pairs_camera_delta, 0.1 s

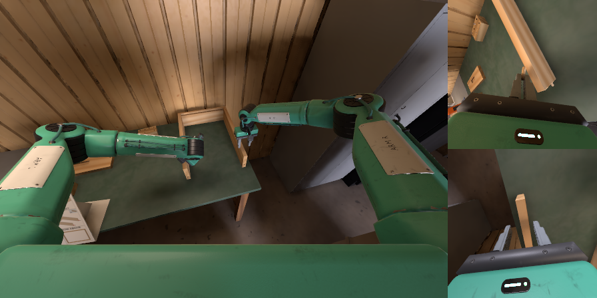R 111 -26 835, 0 64 77, -97 19 -16, 48. L -213 43 769, -48 21 85, 68 70 21, 6. Base. Head 0 50. Camera 1573, 0 -64 -77

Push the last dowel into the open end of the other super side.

R: position x=+0 y=+0 z=+0 | L: position x=+50 y=+8 z=-3 rotation rx=+6.5 ry=+1.0 rz=-6.7 grip=-6 | base forward=+0 left=+0 turn_left=+0.0
